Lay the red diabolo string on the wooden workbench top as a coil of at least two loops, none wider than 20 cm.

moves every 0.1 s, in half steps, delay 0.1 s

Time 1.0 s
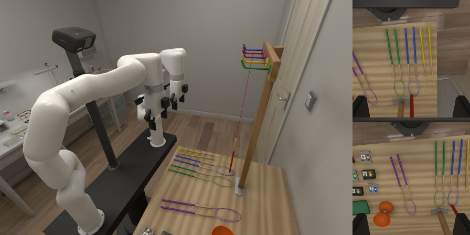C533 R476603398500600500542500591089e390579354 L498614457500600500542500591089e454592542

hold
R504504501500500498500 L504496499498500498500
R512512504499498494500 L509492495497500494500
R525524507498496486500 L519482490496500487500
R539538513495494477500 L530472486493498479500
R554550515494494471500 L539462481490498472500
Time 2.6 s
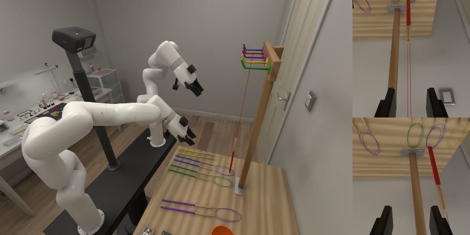C533 R516639409567574491522492597035e388579355 L527586444564573475538498593030e450593544

R568568523493488461500 L552450477485500460500
R567568525493488461500 L552448477483498461500e498502502
R570566523493490461500 L552450475483498461500
R570566521493490461500 L552452477485498462500
R568564523491490460500 L550450476485500462500
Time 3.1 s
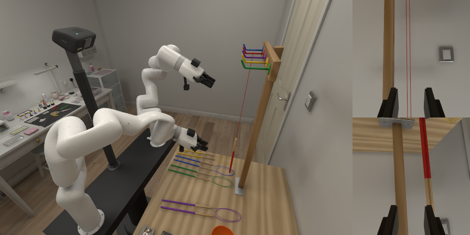C533 R533656415588547494511493599030e407584360 L540572437584544468536499593029e449593543

R568564523491490460500 L550450476485500460500
R570564523493490461500 L553450479485498462500
R560556522495490463500 L546454476487500464500
R548544518496492469500 L541460481486500468500
R532528514497494477500 L530470488489500474500
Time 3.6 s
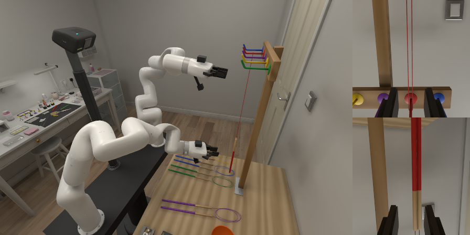C533 R550672420599517499501498600030e426596369 L552559431593511466534499594029e447589537

R519516509498498488500 L519482490494500483500
R510508501499500494500 L511490495497500492500
hold
hold
hold
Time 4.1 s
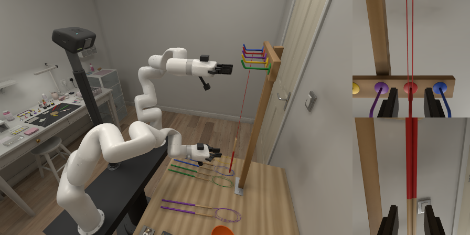C533 R554675422600509501499500600030e431602373 L556556430594500466534500594029e447586532

R504498501 L502500498
R517500496 L515500494
R534502490500500498500 L534500486e519490478
R552504485 L553502481e527484465
R564504486 L559500478e528482455
R563502494 L555500479
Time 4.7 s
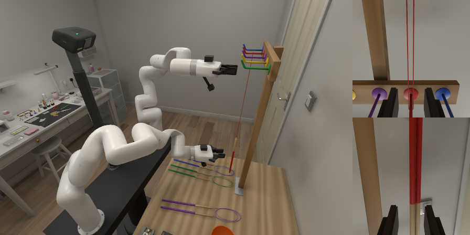C533 R560676420600508501499500600030e434605373 L562556427594500466534500594029e450584528

R555506497 L545500484
R540506501 L538498487
R534500500500498500500 L538500489
R522502499 L528502490
R514502500 L517498494
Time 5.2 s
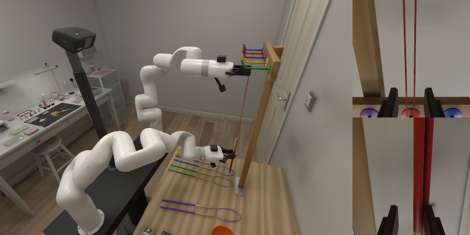C533 R573676419600508501499500600030e441614373 L575556423594500466534500594029e455581517

R506500503 L508498497
hold
R500502500 L500500500
R500500500500500500470 L500500500500500500470
hold
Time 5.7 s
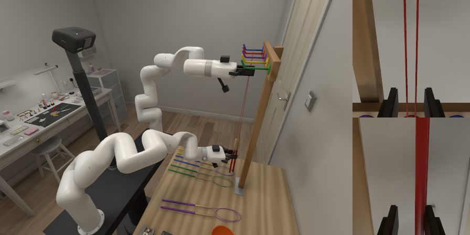C533 R575676419600508501499500600030e442615373 L577556422594500466534500594029e456580514

R500500500 L500500500
hold
hold
hold
hold
